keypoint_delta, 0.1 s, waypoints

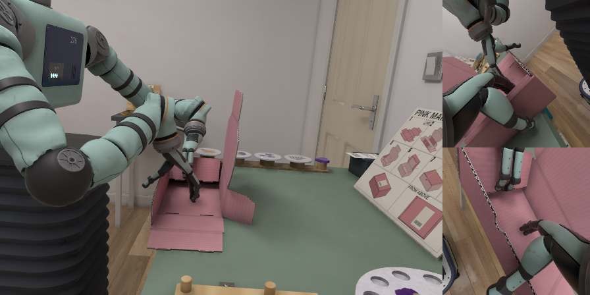R -103 290 761, -29 95 -12, 89 31 34, 81, tips 16 -22 97, 18 100 98, 4 101 99. L -76 281 913, 0 99 -11, -3 11 99, 53, tips 13 -6 105, 17 -71 105, 3 -72 105. Base. Camera 1117, 2 21 98, 100 -8 0

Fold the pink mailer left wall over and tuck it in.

R501508500494494499492500499t500500500i500499500m501499502 L501500495500497506499506518t500498500i500506500m500503500 B500500500
